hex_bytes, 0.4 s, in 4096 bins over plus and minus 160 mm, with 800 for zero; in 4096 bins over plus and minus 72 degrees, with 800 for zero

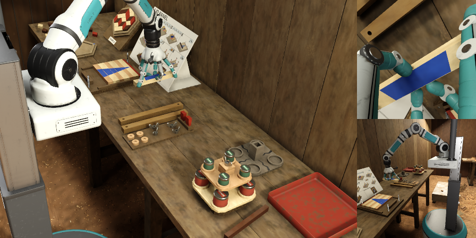R -62 906 1661, 6 99 -8, -54 11 84, 29, tips 0 -23 132, 95 -31 143, 12 19 132, -13 19 132, -90 -29 145. Base. Camera 1827, 3 56 83, 100 -5 0

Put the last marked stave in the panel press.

A80B657437D284AB35E8A8008008008008008008008008007EE7F87FF800800800800800800
